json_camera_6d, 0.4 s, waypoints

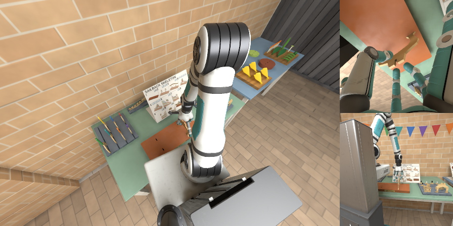R 101 65 886, 0 56 83, 81 -49 32, 34, tips 0 -25 146, 112 -36 129, 15 20 146, -14 20 147, -112 -36 129. Base. Camera 913, 0 -56 -83
{"arm": {"position": [0.101, 0.065, 0.886], "rotation": [-0.586, -0.673, 0.451, 0.810, -0.489, 0.324], "gripper": 0.034, "thumb": [0.000, -0.025, 0.146], "index": [0.112, -0.036, 0.129], "middle": [0.015, 0.020, 0.146], "ring": [-0.014, 0.020, 0.147], "little": [-0.112, -0.036, 0.129]}, "base": [0.000, 0.000, 0.000]}

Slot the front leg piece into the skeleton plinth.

{"arm": {"position": [0.101, 0.045, 0.854], "rotation": [-0.586, -0.672, 0.452, 0.810, -0.488, 0.324], "gripper": 0.034, "thumb": [0.000, -0.025, 0.146], "index": [0.112, -0.036, 0.129], "middle": [0.014, 0.019, 0.146], "ring": [-0.014, 0.019, 0.146], "little": [-0.112, -0.036, 0.129]}, "base": [0.000, 0.000, 0.000]}
